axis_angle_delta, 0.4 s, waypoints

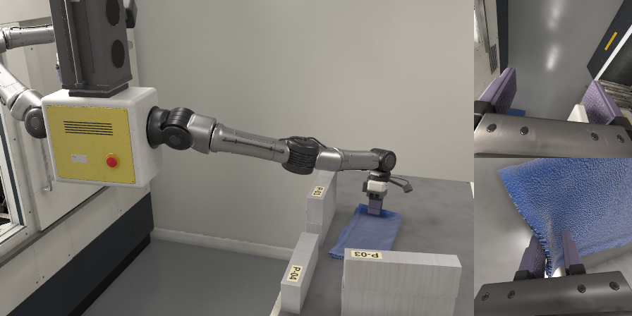R 259 -832 1287, -26 5 -96, -94 20 26, 26. L 368 316 1688, 0 0 -100, 0 -100 0, 94. Camera -1297 -765 2082, 90 24 -37, 25 -97 -3

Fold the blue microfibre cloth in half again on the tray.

right position: 0.0 0.0 0.2; rotation: 0.44 0.77 0.47 0.2; gripper: 4.3
left position: 0.0 0.0 0.0
